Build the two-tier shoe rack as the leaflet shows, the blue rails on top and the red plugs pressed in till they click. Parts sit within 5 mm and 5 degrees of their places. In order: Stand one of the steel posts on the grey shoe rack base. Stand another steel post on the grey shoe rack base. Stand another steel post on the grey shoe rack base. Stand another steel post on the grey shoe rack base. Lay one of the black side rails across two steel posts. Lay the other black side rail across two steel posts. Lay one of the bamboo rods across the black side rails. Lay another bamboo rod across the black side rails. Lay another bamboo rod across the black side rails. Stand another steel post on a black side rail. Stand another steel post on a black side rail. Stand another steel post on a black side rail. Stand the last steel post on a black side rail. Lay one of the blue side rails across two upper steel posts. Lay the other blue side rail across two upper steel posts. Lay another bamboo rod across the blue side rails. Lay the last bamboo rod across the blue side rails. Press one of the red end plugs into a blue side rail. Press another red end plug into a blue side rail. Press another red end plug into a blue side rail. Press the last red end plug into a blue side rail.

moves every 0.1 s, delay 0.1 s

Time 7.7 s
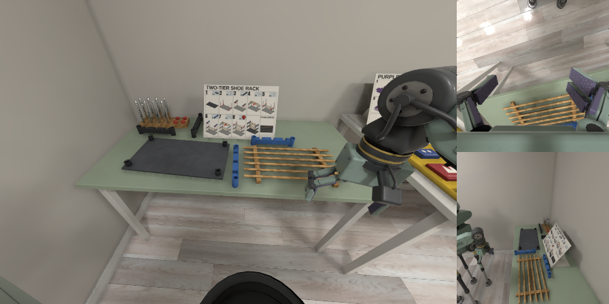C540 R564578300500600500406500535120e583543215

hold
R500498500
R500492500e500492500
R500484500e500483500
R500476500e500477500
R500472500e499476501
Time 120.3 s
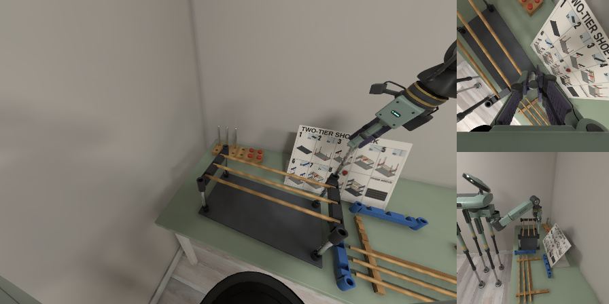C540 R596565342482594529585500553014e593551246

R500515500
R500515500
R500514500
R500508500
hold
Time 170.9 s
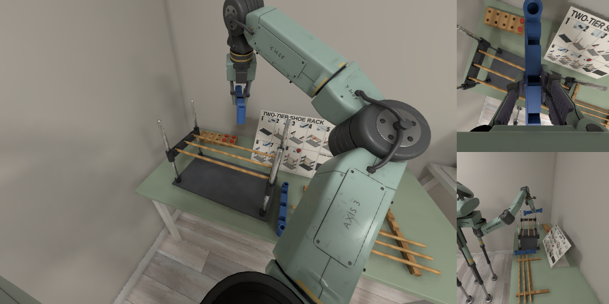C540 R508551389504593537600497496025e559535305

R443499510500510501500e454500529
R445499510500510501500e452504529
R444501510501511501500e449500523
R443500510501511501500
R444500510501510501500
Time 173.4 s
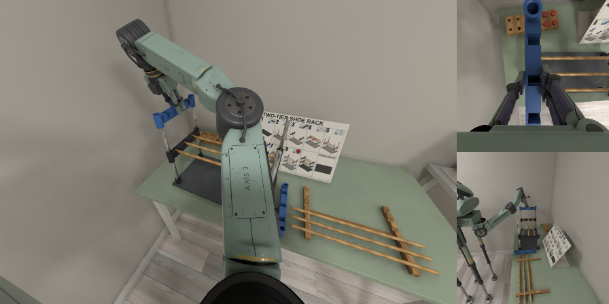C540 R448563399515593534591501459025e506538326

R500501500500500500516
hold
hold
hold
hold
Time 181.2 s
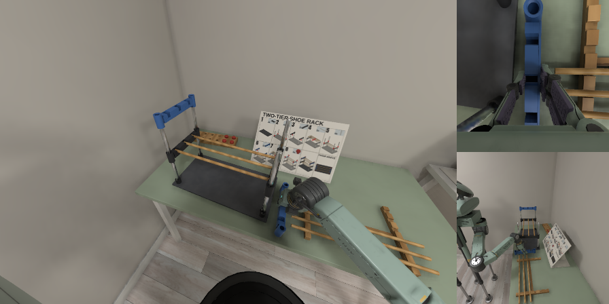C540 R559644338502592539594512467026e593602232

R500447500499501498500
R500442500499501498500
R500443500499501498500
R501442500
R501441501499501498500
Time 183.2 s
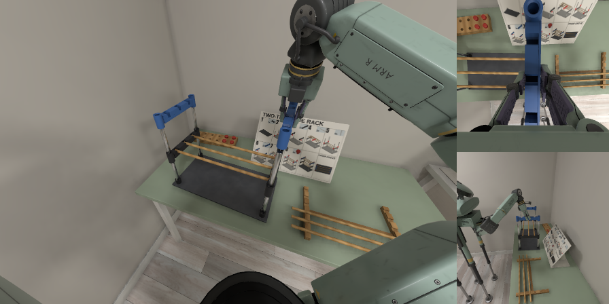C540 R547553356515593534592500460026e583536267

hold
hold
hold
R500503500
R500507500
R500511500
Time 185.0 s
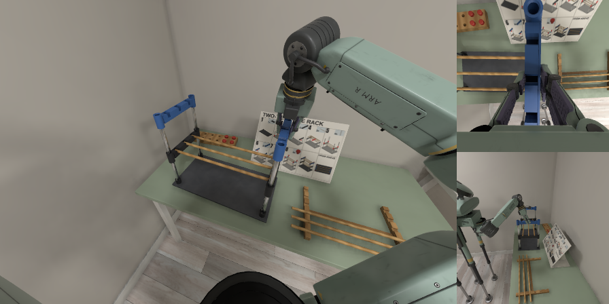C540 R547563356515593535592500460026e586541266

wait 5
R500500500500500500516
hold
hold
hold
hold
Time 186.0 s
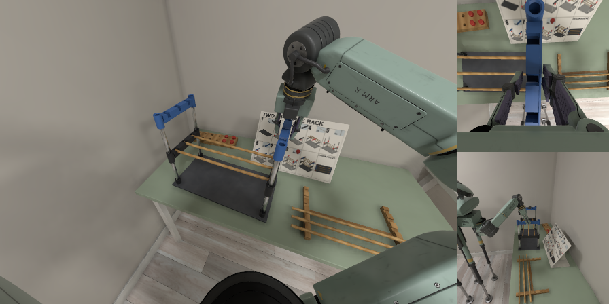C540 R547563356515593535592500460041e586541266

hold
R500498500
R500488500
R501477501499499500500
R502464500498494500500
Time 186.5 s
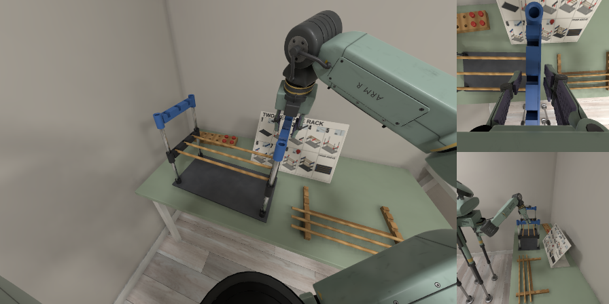C540 R547562356515593535592501460042e585540266

R506461497498489501500
R518471491497485501500
R529491486496483501486
R535511484495481501500
R534526484496481500500e516524479
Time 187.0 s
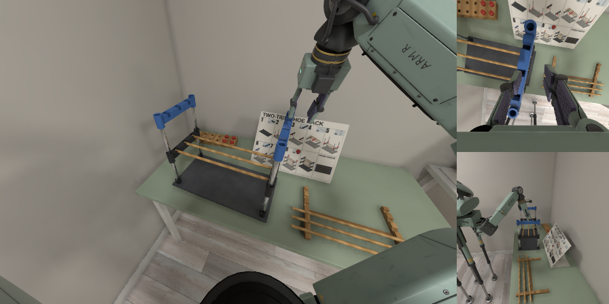C540 R555548352505595532599501483040e585538265

R532534484496481500500e515523475
R531535484495481500500e511517473
R531535485495481499500e508514475
R531536485495481499500e505509475
R530535485496482499500e505511478
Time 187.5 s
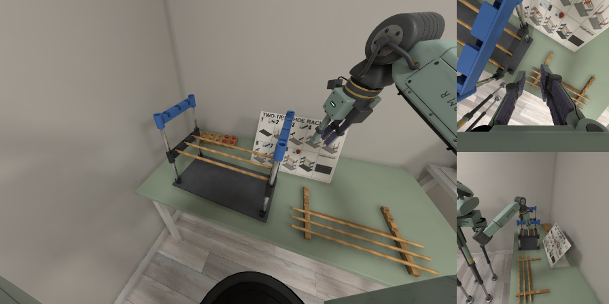C540 R572565344496597524598500517028e591549253

R531535485496482499500e505514482
R531534485496481498500e503510483
R531535485496481498500e503510485
R531534485496482497500e502507487
R531535485496481497500e501506487
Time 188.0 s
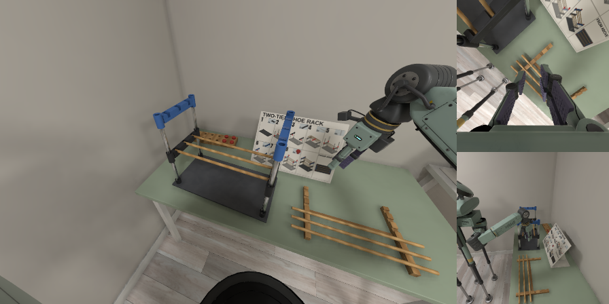C540 R588584336491599515587500549028e594555243

R530534485497481497500e502510490
R531534485497482497500
R532535485497481497500
R531534485497481496500
R530534485497482496500
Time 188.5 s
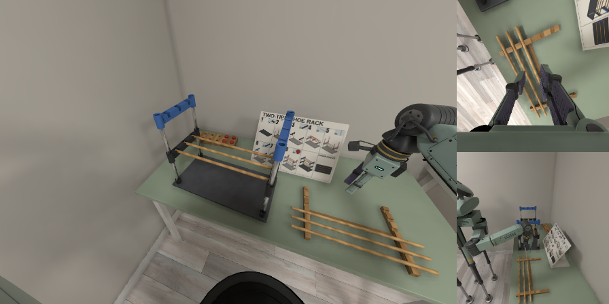C540 R604602328492600506566500576028e595562238

R531534485497482496500
R529532487498483496500
R526530488499484496500
R521525490499487496500
R514518493499491497500
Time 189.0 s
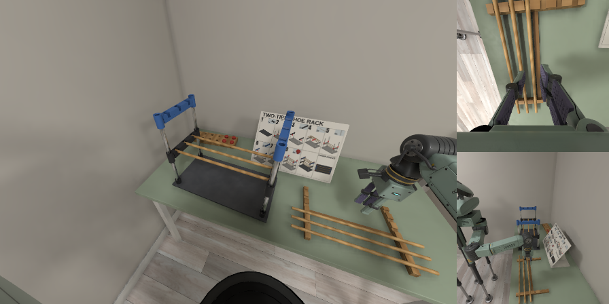C540 R619619321498600501539500592028e596570235

R507512497
R502508499
R500506500
R500504500
R500502500
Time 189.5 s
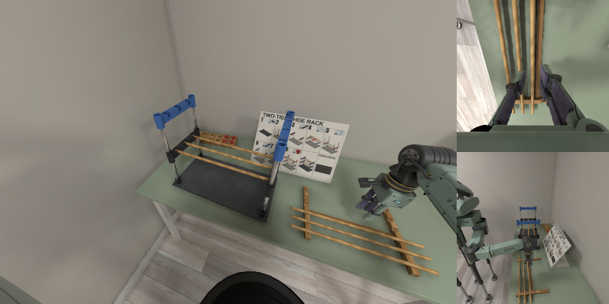C540 R622624319500600500534500594028e596573233

hold
hold
R499512501502500504500
R499525501503500508500
R499538500504500512500
R499542500505500513500
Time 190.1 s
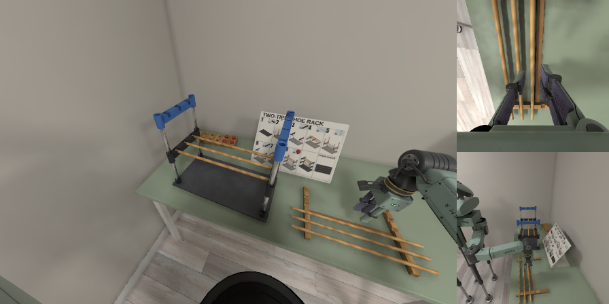C540 R622629320494600502534500594028e596577233

R499540500504500510500
R500532500502500505500
R500523500
R500516500
R500508500
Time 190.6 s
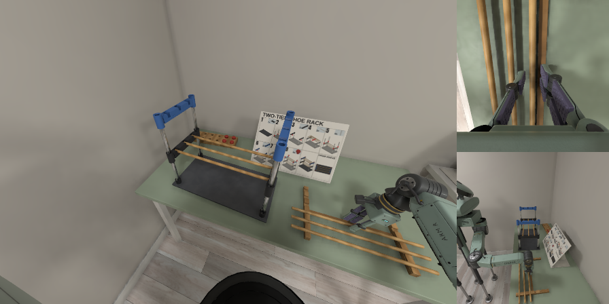C540 R621646320480598507534500594028e596590233

hold
hold
R500503500500500501472
hold
hold
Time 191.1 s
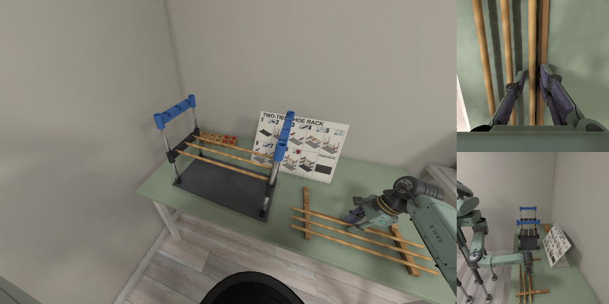C540 R622649320481598508534499594027e596590233

hold
hold
hold
R499502500499500500500
hold
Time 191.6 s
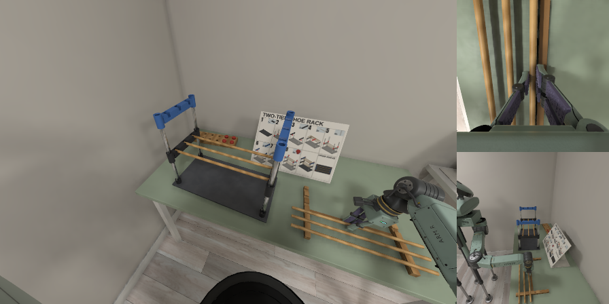C540 R622649320480598508534499594011e596591233

hold
hold
R500489500500500500500
R500473500501500500500
R500455500502500499500
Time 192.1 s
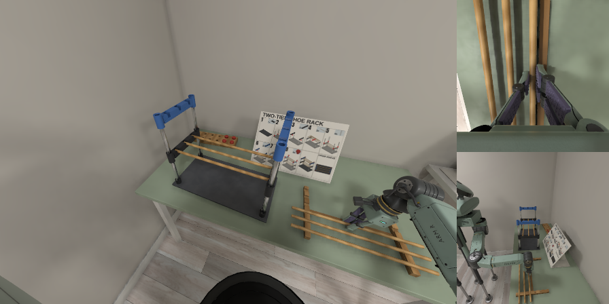C540 R621648320480598508535500594010e596590233

R500446500503500499500
R500442500503500499500
R501441500503501499500
R500442500503501499500
R500441501504500499500
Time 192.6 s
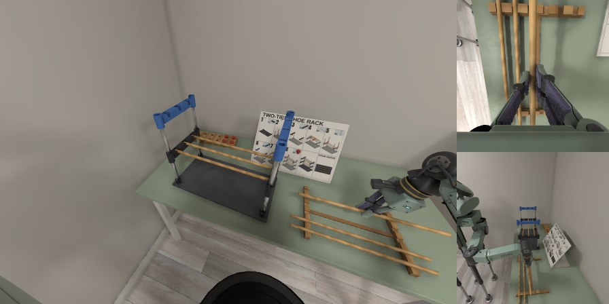C540 R621624320483598512535495594010e596577231

R500442501504500499500
R501443500504500499500e496468502
R500443500503501499500e493463501
R500440500503501499500e492462504
R499442501504500499500
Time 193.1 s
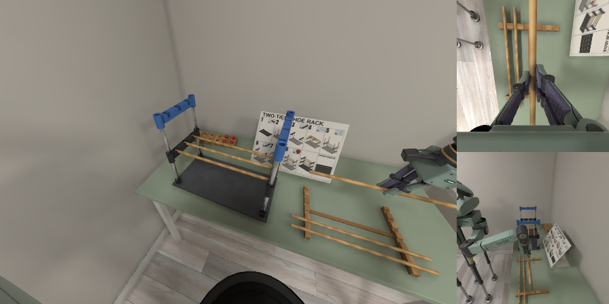C540 R622590320485597519536487592010e594561231

R497443503504500499500
R490446507503501499500
R482449513503501498500
R471457520504500498500
R462466524504500499500
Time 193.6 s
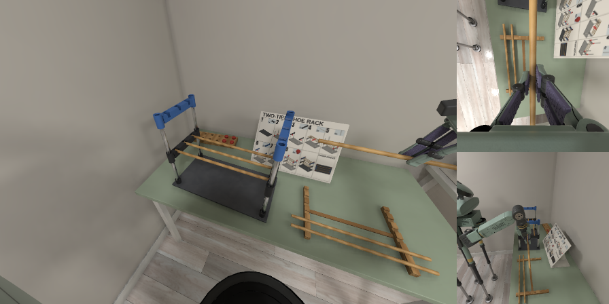C540 R619563322487596525536481591010e590546236

R456477528504500499500e497490512
R454485530504501499500e498494513
R453490532504501499500e497493513
R452491531504500499500
R451491531504500499500
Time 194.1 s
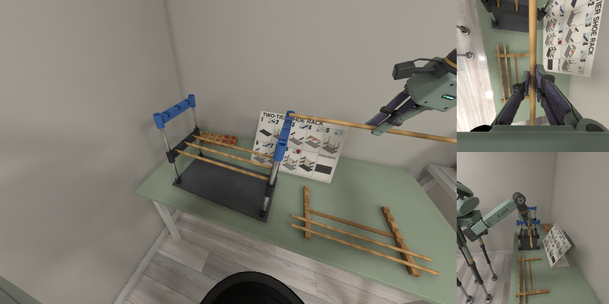C540 R598549336490594531536474589010e587539242

R451491531504500499500e496493522
R452491531504500499500e499500530
R452491532504501499500e498502534
R451491532504501499500e494497534
R450491532504500499500e492498538
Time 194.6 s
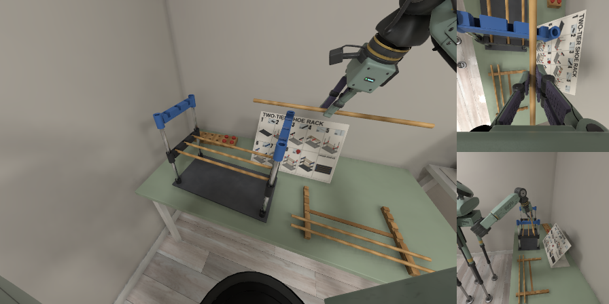C540 R572544352493592537536467587010e586537255

R452490531504500498500e490498538
R451491532504500498500e488501543
R451492532504501499500e484497540
R450495531504500499500e482499540
R451500530504500498500e481502538
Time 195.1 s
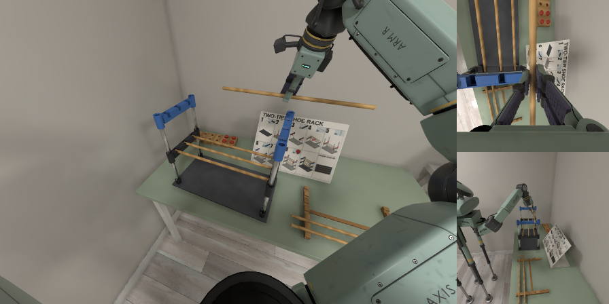C540 R544540370496590544536461585010e579535276

R451506529504500498500e480503537
R450513528504501499500e482510537
R451518525505501499500e483511534
R455524522504500499500
R460525519503500499500
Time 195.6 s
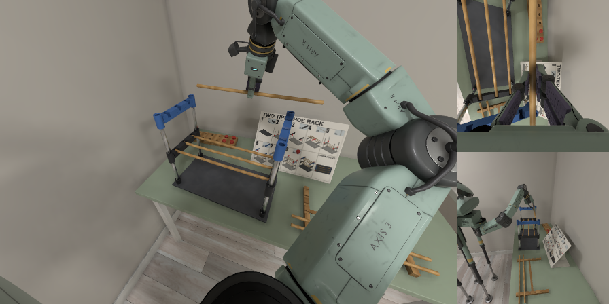C540 R518544385499587550536454581010e569538296

R468522514503500499500e489511520
R479516510e493518519
R490509505e496514512
R497503502
R500499500501500500500
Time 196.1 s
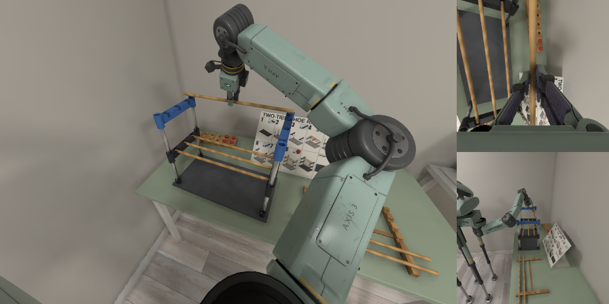C540 R504553392500585553535450579010e563543306

hold
hold
hold
hold
R501500499
R501501499
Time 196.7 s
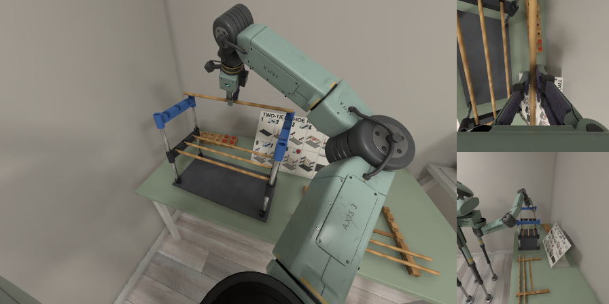C540 R504553392500584554535450579010e563543306

hold
hold
hold
R498505500500499501500
R497511501501499502500
R498513501501499502500
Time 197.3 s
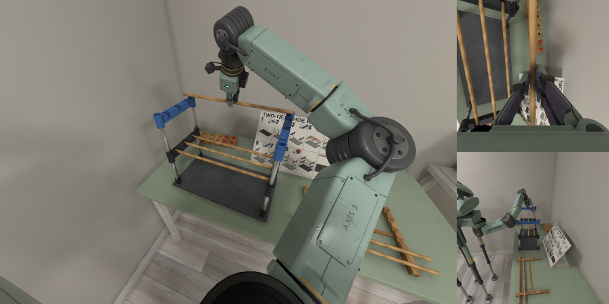C540 R504554392500584553535450579010e564544306

R500511500
R502509499
R503508499
R502508499499501499500
R500509500
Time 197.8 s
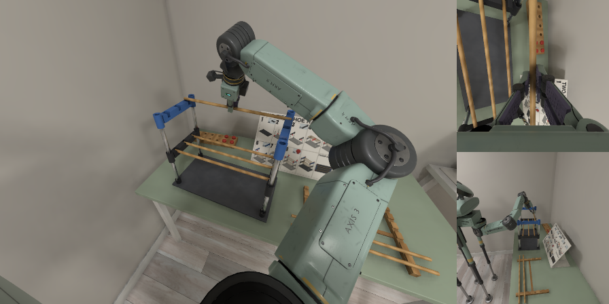C540 R504560392498584554535450579010e567547305

R498509500499501498500
R499508501
R499505500
hold
R500501500
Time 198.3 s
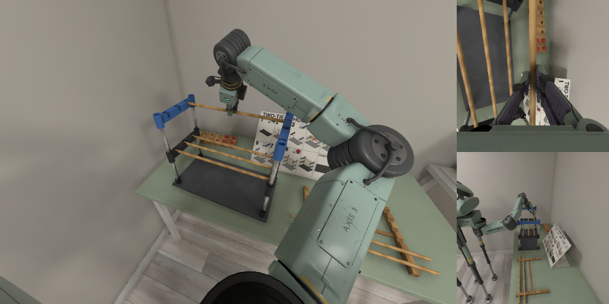C540 R504563392501585553535450579010e566548306

hold
hold
R500501500500500500529
hold
hold
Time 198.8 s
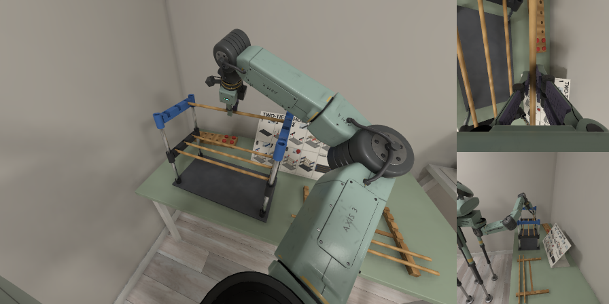C540 R504563392501585553535450579012e566548306

hold
hold
hold
hold
hold
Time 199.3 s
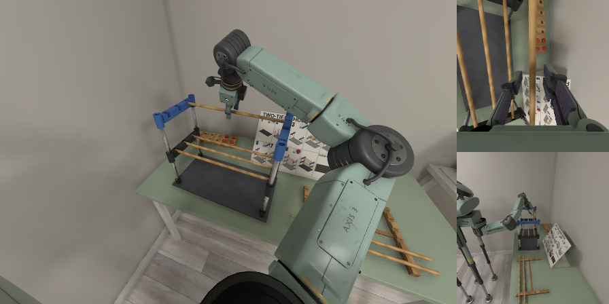C540 R504564392501585553535450579040e567548306

R500498500
R500487500
R500474500499500500500
R502459499498500500500
R505451496497500500500
R513449490496500500500
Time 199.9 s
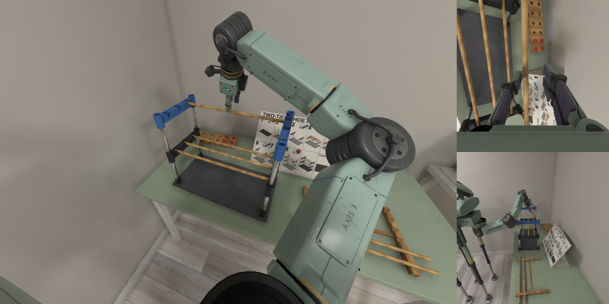C540 R504554392501585552535451580040e563543306

R523456483496501500488e496481491
R535475476496501500500
R543492471495500500500
R547507468495500500500
R546513468495500500500
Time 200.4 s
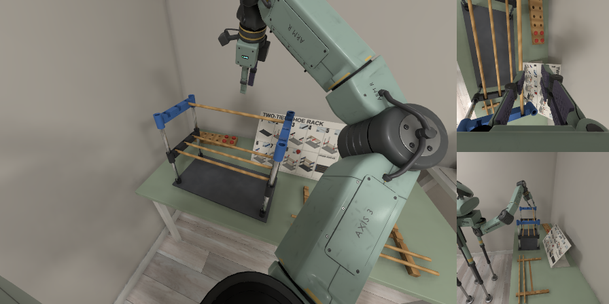C540 R518537382500589546536457583027e565536299

R546516468495501500500
R545517468495500500500e529514466
R545518468495500500500e526509461
R545517468495500500500e524510460
R545516468495501500500e520504456
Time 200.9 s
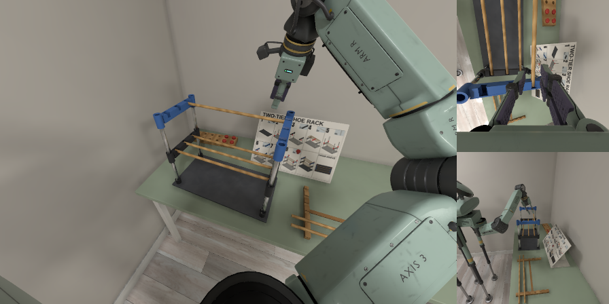C540 R541544365500592539536464586028e581542282

R545516469495500500500e516503456
R546516468494500500500e512500454
R546516468494500500500e510503459
R545516468495500500500e508502459
R545517468495500500500e506504460
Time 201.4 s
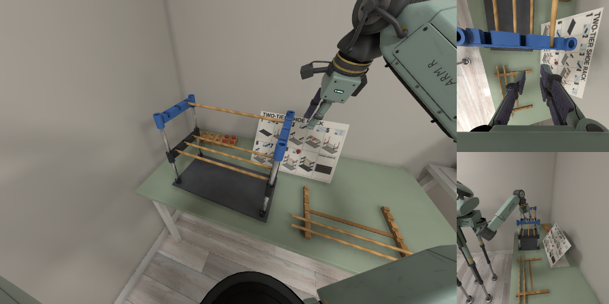C540 R564552349500595531536471589028e589545259

R545516468495500500500e504506465
R544515469495500500500e501503466
R545515468495500500500e499500467
R545515468495500500500e500504472
R545516468495500500500e498502473
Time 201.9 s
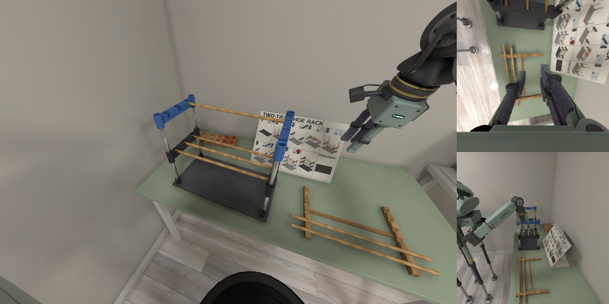C540 R588560332499597523536479591028e591547240

R544518469495500500500e496499474
R542521470495500499500e497503478
R539527472496500499500
R534536477495500499500e500510483
R526544482495500500500e498506483
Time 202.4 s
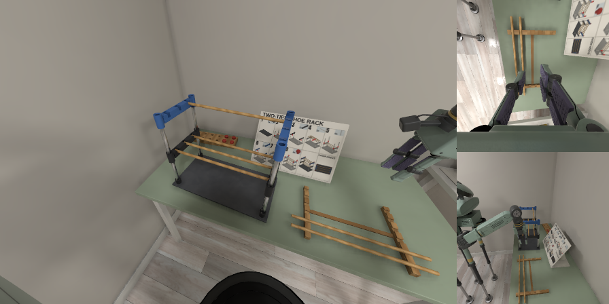C540 R610571316499599515536486592028e590550228

R517550487495500499500
R510554492496500499500
R504556497496499500500
R501555499496499500500
R500553500496500499500
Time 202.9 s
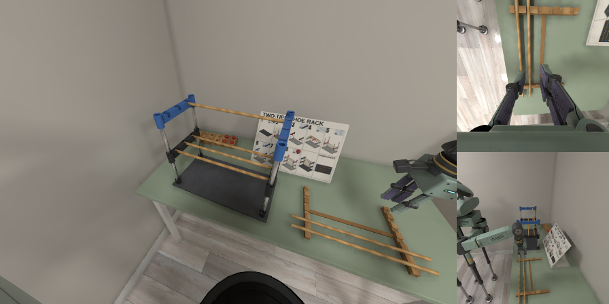C540 R619595310500600508535493593028e591558222

R500550500496500499500
R499541500497500500500
R499531500498499500500
R500518500
R500510500
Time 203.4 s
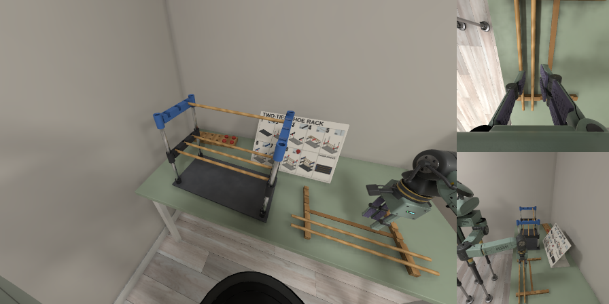C540 R619621310500600501534500594028e593567223

R500506500
R500504500
R500502500
hold
hold
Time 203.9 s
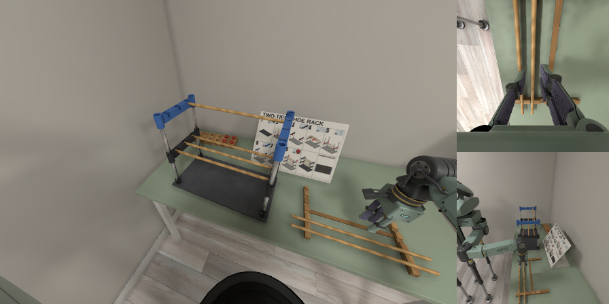C540 R619624310500600500534500594028e594569223

R500511500501501504500
R499524501502501508500
R499538501504500511500
R499543501505500513500
R499540500504501510500
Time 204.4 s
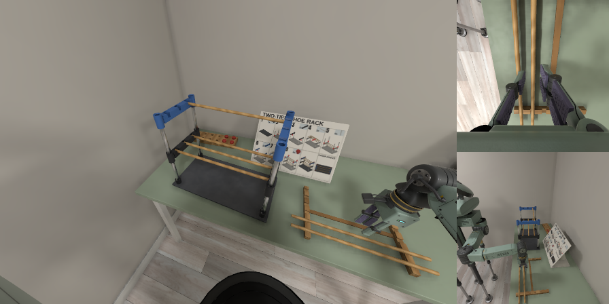C540 R618633310490599503534500594028e594576223

R499533500502501506500
R500524500
R500515500
R500508500
hold
